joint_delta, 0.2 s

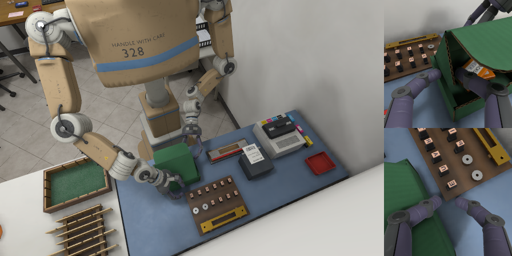R joints 52 15 -77 54 -36 -10 141, 497 -74 81, 31 48 -82, 84 -55 0, 19, tips 0 -18 146, 0 18 146. L joints 17 15 -92 79 50 -21 123, 383 27 102, 84 -40 -37, -43 -90 0, 20, tips 0 19 146, 0 -17 146. Torso joints 719. Base. Camera 712 -122 941, -47 22 -85, 42 91 0

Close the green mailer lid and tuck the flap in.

R499501499502503499498501t500499500i500500500 L501499501498498501502499t500501500i500499500 B500500500
